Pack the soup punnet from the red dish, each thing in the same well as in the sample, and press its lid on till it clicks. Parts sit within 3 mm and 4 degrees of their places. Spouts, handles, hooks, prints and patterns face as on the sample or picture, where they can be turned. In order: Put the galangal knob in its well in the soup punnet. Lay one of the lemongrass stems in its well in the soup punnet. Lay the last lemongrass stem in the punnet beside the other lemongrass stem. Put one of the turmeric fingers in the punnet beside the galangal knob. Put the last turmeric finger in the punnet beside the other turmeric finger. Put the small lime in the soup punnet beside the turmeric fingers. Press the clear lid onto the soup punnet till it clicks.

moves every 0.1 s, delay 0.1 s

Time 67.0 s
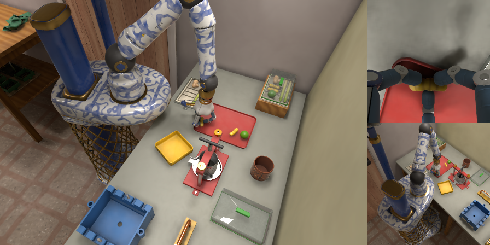C551 R522717426493600500556504583021t500481632i515508632m483509633e505578442

R500493500i497502499
R499483501500501500500
R499474503500503500500
R498469510499512500500
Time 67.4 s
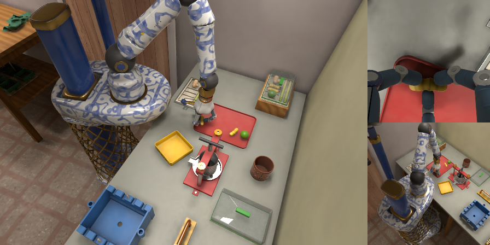C551 R522714426493600500557503582021t500481632i515508632m483509633e502575444

R497470520498523500500e472483530
R495479532498534499500e473489537
R494489542498542499500
R493496548498546499500
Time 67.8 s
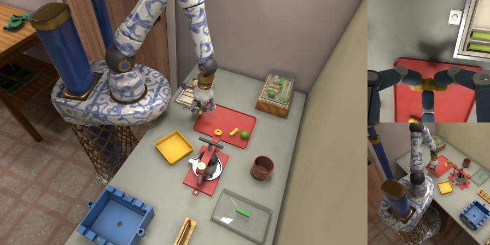C551 R520703432494600501575504566021t500481632i515508632m483509633e491568455

R492499550498548498500
R491501551498549498500
R491503551499549498500e472510541
R492508550500548498500e474514540
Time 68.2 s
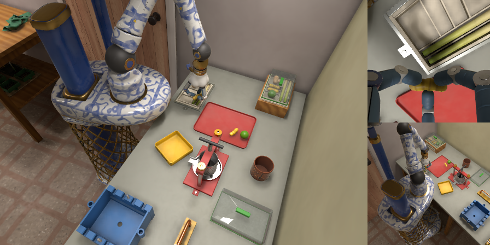C551 R517701453497600501600503502021t500481632i515508632m483509633e480569473

R493512548500547498500e477517537
R494514541501542499500e482518530
R495513531501534499500
R497509519501522499500
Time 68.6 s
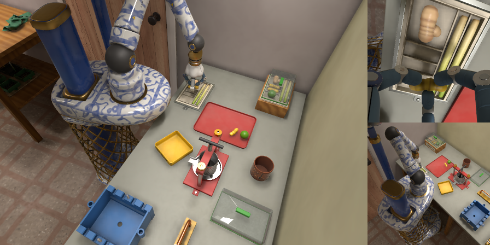C551 R513706477500600501573501432021t500481632i515508632m483509633e469576489

R498505509501511500500
R500502503501505500500
hold
hold
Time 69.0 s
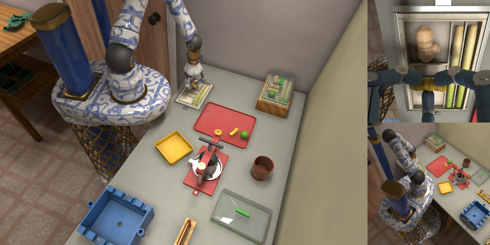C551 R512709482500600502556501417021t500481632i515508632m483509633e467579493

hold
R500503500500499500500
R500507500500498500500
R500511501500497500500
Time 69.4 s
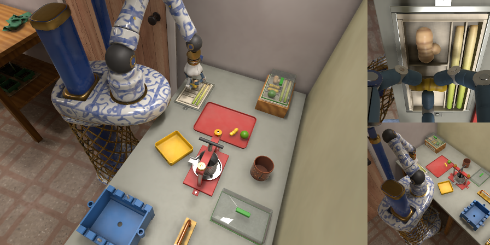C551 R512710482501600502556501417021t500481632i515508632m483509633e468579493

R500514501500497500500
R499513501
R499511500
R500508500
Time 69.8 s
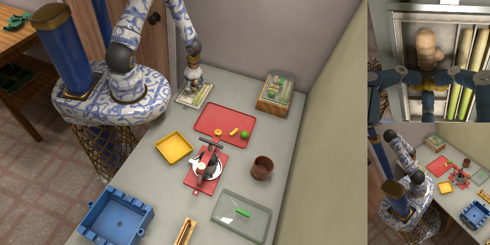C551 R512715483500600502559501419021t500481632i515508632m483509633e471583494

R501505500
R500502500
hold
hold
hold
